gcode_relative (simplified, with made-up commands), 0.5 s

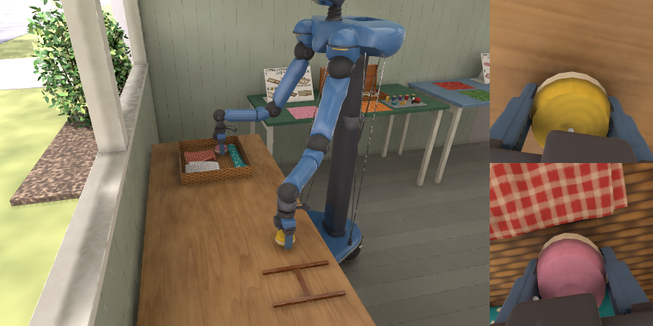R 570 -232 29, 0 0 -100, -1 -100 0, 63. L 450 608 18, 0 0 -100, 0 -100 0, 72. Base. Camera 820 1585 929, -19 -86 -48, -98 22 -2

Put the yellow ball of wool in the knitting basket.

T1 G91 G1 X0.2 Y0.0 Z-0.5 A0.0 B0.0 C0.0 S77.5
T2 G91 G1 X0.4 Y-0.1 Z0.5 A0.0 B0.0 C0.0 S67.5
